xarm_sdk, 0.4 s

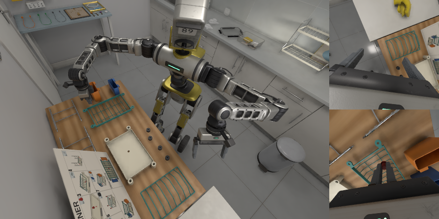R 455 -370 110, -1 0 -100, -65 -76 1, 12. L 426 365 255, 35 24 -91, 57 -82 0, 110. Base. Camera 739 303 852, -54 -28 -79, -55 84 7
right.set_servo_cartesian([455.5, -370.0, 110.2, 179.6, 0.2, -40.9])
right.set_gripper_position(95)
left.set_servo_cartesian([426.2, 364.5, 254.8, -180.0, -25.1, 35.0])
left.set_gripper_position(850)
base.move(0.0, 0.0, 0.0)

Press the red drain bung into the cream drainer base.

right.set_servo_cartesian([477.8, -275.0, 104.4, 179.7, 0.0, -35.2])
right.set_gripper_position(2)
left.set_servo_cartesian([426.2, 364.6, 254.7, -180.0, -25.1, 34.9])
